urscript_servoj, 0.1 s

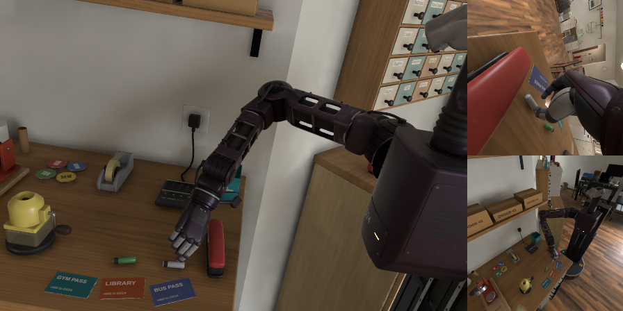R joints 92 43 -118 110 75 -21 -32, 484 -44 39, 45 5 -89, -11 99 0, 10, tips 13 23 103, 14 54 104, 5 37 62, -8 34 55, -18 33 49. Torso joints 691. Camera 394 573 608, 1 -89 -45, -99 -8 14
servoj([1.6081, 0.7506, -2.0509, 1.9216, 1.3176, -0.3613, -0.5556])
rq_move(223)
set_thumb([0.013, 0.023, 0.103])
set_index([0.014, 0.054, 0.104])
set_middle([0.005, 0.037, 0.062])
set_ring([-0.008, 0.034, 0.055])
set_little([-0.018, 0.033, 0.049])
set_torso([0.691])

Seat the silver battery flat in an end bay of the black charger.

servoj([1.5909, 0.7365, -2.0521, 1.8982, 1.3156, -0.3500, -0.5626])
rq_move(220)
set_thumb([0.012, 0.023, 0.105])
set_index([0.012, 0.055, 0.105])
set_ring([-0.008, 0.034, 0.056])
